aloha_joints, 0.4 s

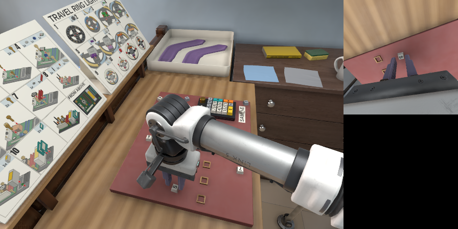R joints -77 109 92 100 71 85 -106, 697 224 924, 0 0 -100, 100 -9 0, 24. Torso joints 569. Camera 606 467 1387, 25 -70 -67, -96 -29 -6
[-1.345, 1.910, 1.606, 1.740, 1.243, 1.487, -1.857, 0.22, 0.569]

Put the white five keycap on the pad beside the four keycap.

[-1.342, 1.892, 1.630, 1.751, 1.266, 1.463, -1.865, 0.22, 0.569]
